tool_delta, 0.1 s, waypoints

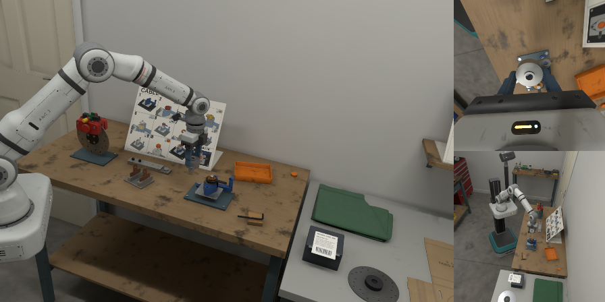R -56 695 1209, -1 100 0, 45 0 89, 55. Base. Camera 852, 5 47 88, 99 -10 0

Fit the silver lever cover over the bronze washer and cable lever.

R441518501499500532490
